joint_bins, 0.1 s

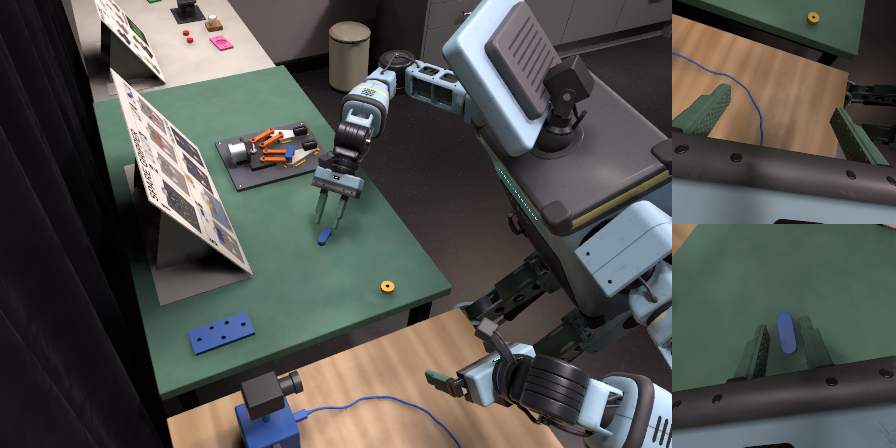R joints 112 63 -88 120 -100 43 6, 529 -179 46, 43 55 -72, 80 -61 0, 34. L joints 67 88 -22 121 127 -70 136, 414 307 160, 18 -68 -71, -97 -26 0, 110. Torso joints 355. Base. Camera 740 711 938, -18 -69 -70, -97 24 1

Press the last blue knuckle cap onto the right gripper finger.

125 126 127 126 124 126 129 79 128 129 128 128 128 128 128 255 128 128 128 128
